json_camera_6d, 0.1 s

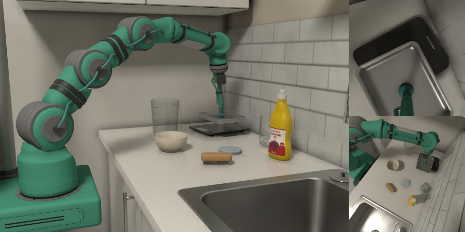R 196 14 1493, 11 93 35, 98 -15 9, 0. Camera 345, 0 -98 -18
{"arm": {"position": [0.196, 0.014, 1.493], "rotation": [-0.140, -0.336, 0.931, 0.984, -0.148, 0.094], "gripper": 0.000}}

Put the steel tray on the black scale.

{"arm": {"position": [0.204, 0.010, 1.526], "rotation": [-0.175, -0.349, 0.921, 0.978, -0.166, 0.124], "gripper": 0.000}}
